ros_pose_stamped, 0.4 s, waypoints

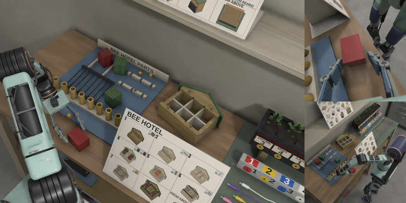R 342 243 43, -11 -64 -76, -98 22 -4, 73. Base. Camera -166 -344 1201, 57 27 -78, 53 -84 9
pose: {position: {x: 0.3424, y: 0.2426, z: 0.0426}, orientation: {x: 0.582, y: -0.737, z: 0.231, w: 0.256}}
gripper: {position: 0.0726}
base: {forward: 0.0000, left: 0.0000, turn_left: 0.000}

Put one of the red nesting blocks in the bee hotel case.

pose: {position: {x: 0.3459, y: 0.2543, z: 0.0357}, orientation: {x: 0.536, y: -0.680, z: 0.314, w: 0.389}}
base: {forward: -0.0002, left: 0.0000, turn_left: 0.000}
